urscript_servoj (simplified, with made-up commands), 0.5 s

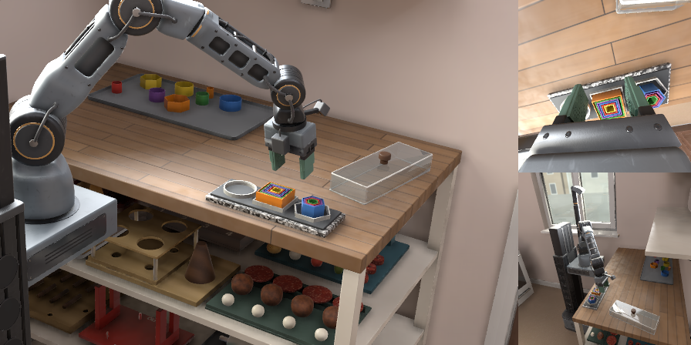R joints 51 30 94 10 47 -53, 402 -392 83, 20 -5 -98, -8 -100 4, 60. Torso joints 469. Base. Camera -1088 -1094 827, 80 42 -42, 49 -87 7
servoj([0.8983, 0.5294, 1.6329, 0.1695, 0.8182, -0.9260])
rq_move(93)
set_torso([0.469])
set_base([0.000, 0.000, 0.0000])

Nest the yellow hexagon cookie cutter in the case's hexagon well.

servoj([0.6730, 0.4199, 1.8208, 0.2868, 0.6603, -1.3608])
set_base([0.000, 0.000, -0.0004])
